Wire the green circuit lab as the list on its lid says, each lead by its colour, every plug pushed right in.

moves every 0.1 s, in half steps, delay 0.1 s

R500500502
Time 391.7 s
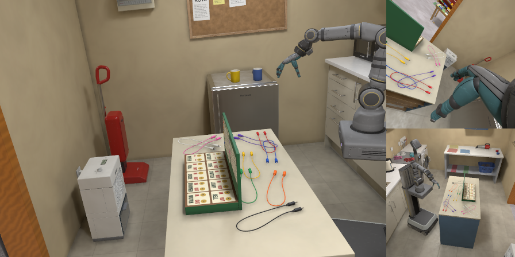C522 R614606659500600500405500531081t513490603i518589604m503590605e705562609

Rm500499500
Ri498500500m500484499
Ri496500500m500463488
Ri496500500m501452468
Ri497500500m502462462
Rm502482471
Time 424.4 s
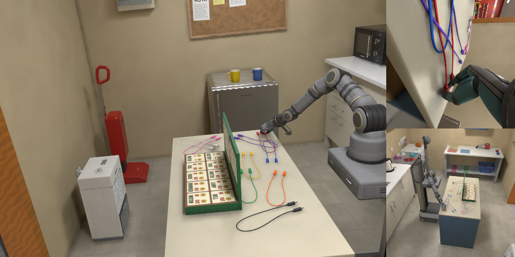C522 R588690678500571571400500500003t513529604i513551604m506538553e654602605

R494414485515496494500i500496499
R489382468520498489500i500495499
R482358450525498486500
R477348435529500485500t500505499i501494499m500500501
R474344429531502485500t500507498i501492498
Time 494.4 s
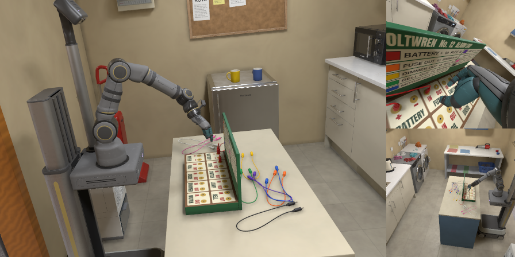C522 R507652590519598509544500410017t512519604i513559605m505537563e421566586

hold
B500496500
B500489500
B499481500
B499473500
B499465500
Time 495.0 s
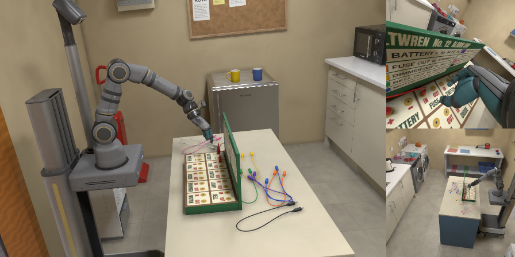C522 R507652585519598509544500410017t512519604i513559605m505537563e421566583

B499458500
B498451500
B498445500
B498440500
B498436501
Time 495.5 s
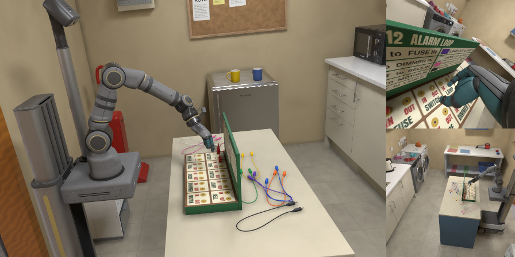C522 R507652561519598509544500410017t512519604i513559605m505537563e421566560

B498431501
B498428500
B498425500
B498424500
B497424500
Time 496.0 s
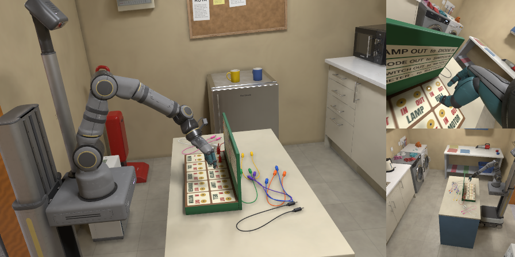C522 R507652525519598509545500410017t512519604i513559605m505537563e421566525

B497424500
B498425500
B498428500
B498431500
B498435501
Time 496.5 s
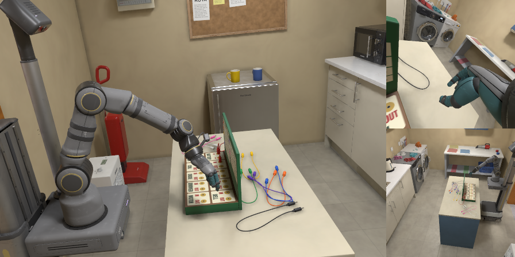C522 R507652486519598510545500410017t512519604i513559605m505537563e421566487

B498439501
B498444500
B498450500
B499457500
B499464500
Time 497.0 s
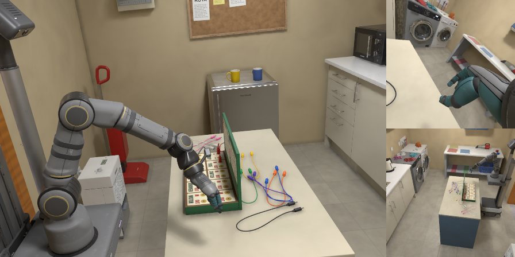C522 R507652460519598510545500411017t512519604i513559605m505537563e421566456

B499472500
B499480500
B500488500
B500495501
B500497505
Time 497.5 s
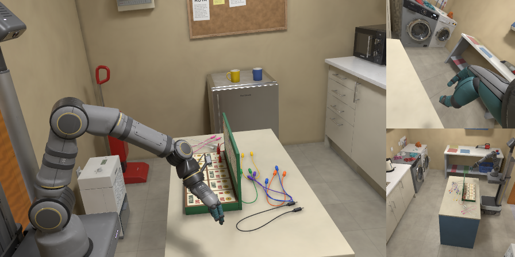C522 R507652446519598510545500411017t512519604i513559605m505537563e421566443

B500494511
B500489518
B500485525
B501481533
B501477540
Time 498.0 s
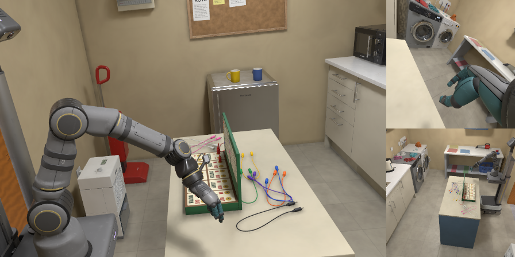C522 R506652449518598510550500413017t512519604i513559605m505537563e421566441

B501473546
B501470552
B502467558
B502463564
B503460569
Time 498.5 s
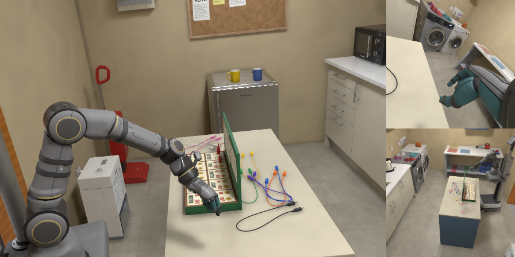C522 R504652456516598513563500422017t512519604i513559605m505537563e421566434

B503458573
B503456577
B503453581
R502500498 B504451584
B504450586
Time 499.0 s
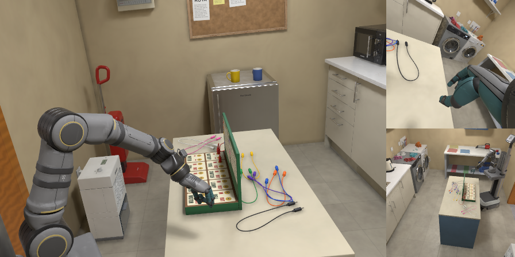C522 R498652467512598517583500444017t512519604i513559605m505537563e424566423

B504450588
B504449589
B504448590
B504448590
B504448590
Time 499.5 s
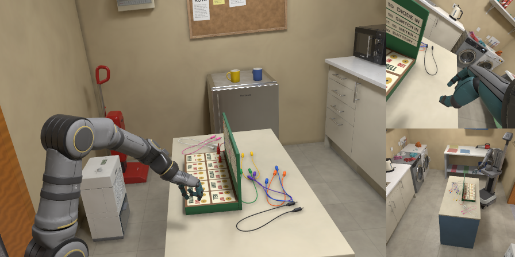C522 R488652476506598520596500472017t512519604i513559605m505537563e432566411

B504449589
B504450587
B504452584
B504453581
B504455578
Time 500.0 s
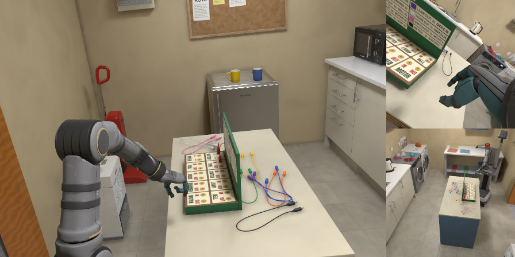C522 R476652481499598521600500503017t512519604i513559605m505537563e442566402

B503457574
B502460569
B502463564
B502466559
B502469554
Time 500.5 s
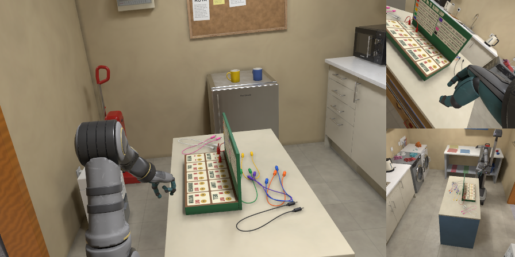C522 R466652483494598520596500528017t512519604i513559605m505537563e452566398

B501473547
B501477541
B501481534
B501484527
B500488519
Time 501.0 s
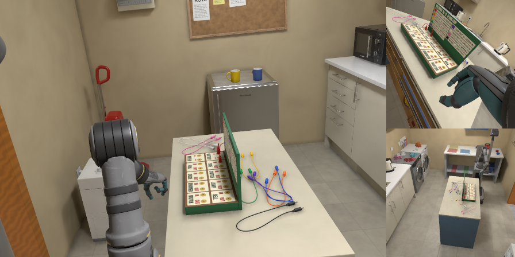C522 R459652483491598519591500542017t512519604i513559605m505537563e459566397

B500493512
B500497506
B500496502
B500489500
B501480500
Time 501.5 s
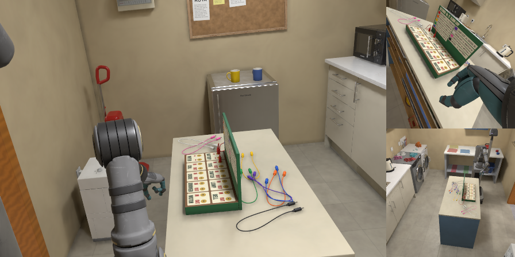C522 R458652483491598519589500545017t512519604i513559605m505537563e461566397

B501472500
B502464500
B502457501
B503449501
B503443501
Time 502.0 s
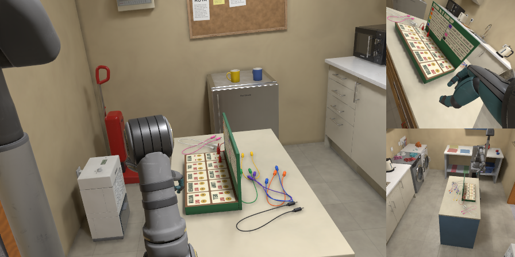C522 R475652484491598519589500545017t512519604i513559605m505537563e477566398

B503438501
B503434501
B503430501
B504427501
B504425502
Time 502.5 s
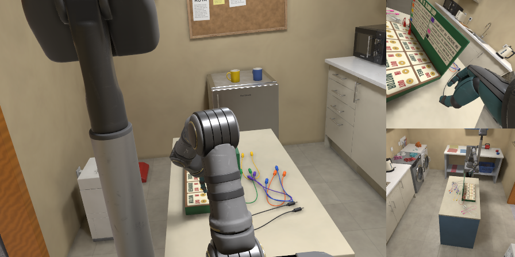C522 R508652487491598519589500545017t512519604i513559605m505537563e508566400

B504424502
B503424502
B503426501
B503428501
B504430501
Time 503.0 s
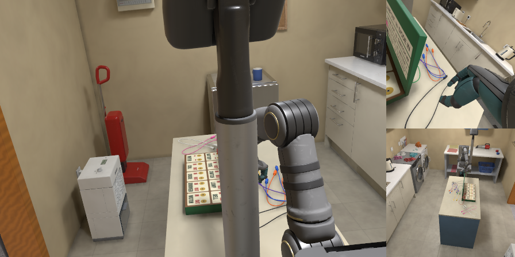C522 R546652490490598519589500546017t512519604i513559605m505537563e546566404

B504434501
B503439501
B502445501
B502451501
B502457501
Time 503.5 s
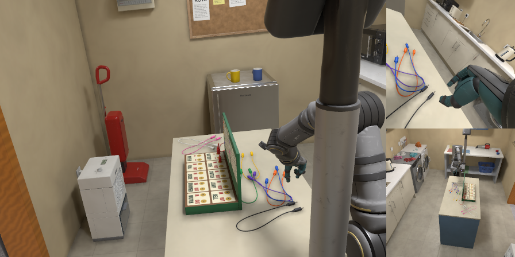C522 R577652493490598519589500546017t512519604i513559605m505537563e579566407

B502465501
B502473500
B501482500
B500490500
hold
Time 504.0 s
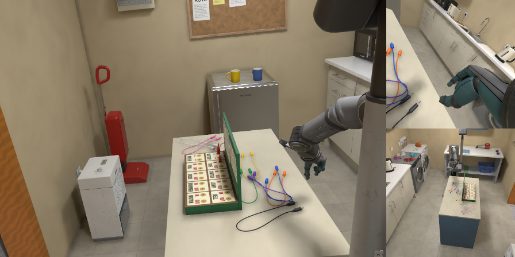C522 R592652495490598518589500546017t512519604i513559605m505537563e596566408

hold
hold
hold
hold
R499506516501492496500
R498512536500484488500
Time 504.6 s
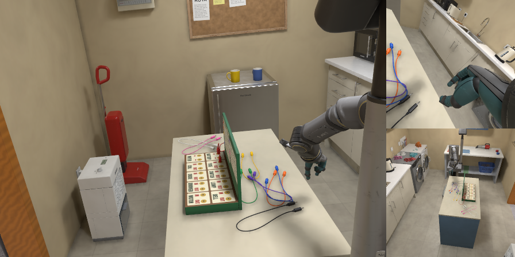C522 R591652494490598519589500546017t512519604i513559605m505537563e596566408

R492524570500466476500
R488532595498450463500
R483538611500436455500
R481538612499428449500
R481536608499424447500
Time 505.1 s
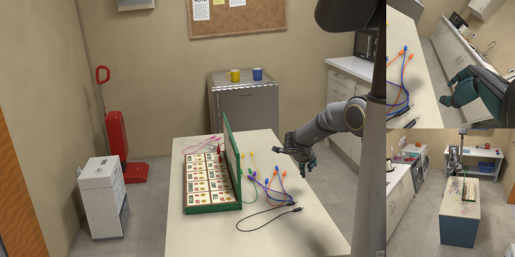C522 R590657509505598517572485568017t512519604i513559605m505537563e594571418

R482536602499422445500
R484534595499420445500
R486534591499420445500
R487534585499418445500
R490534581499418445500
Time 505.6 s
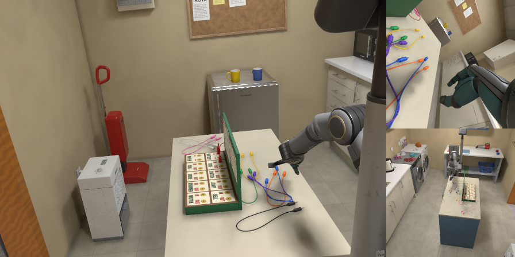C522 R588664528529592524520469593017t512519604i513559605m505537563e590581430

R492534580497420447500
R495534578497420447500
R494534580499422447500
R494534582499422447500
R493538588499422447500
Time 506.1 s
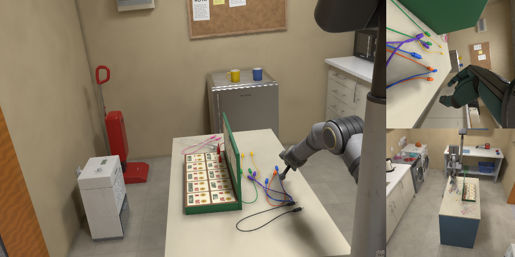C522 R586670545543580542460475588017t512519604i513559605m505537563e590592438

R494538594499424449500
R498538593498432453500
R503534588499442461500
R507526566499460471500
R507518544501474484500
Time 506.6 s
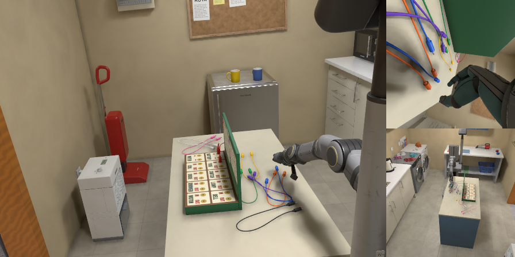C522 R585677562542567561420495560017t512519604i513559605m505537563e597611448

R506508523
R502504513501494496500
hold
R500500502
hold
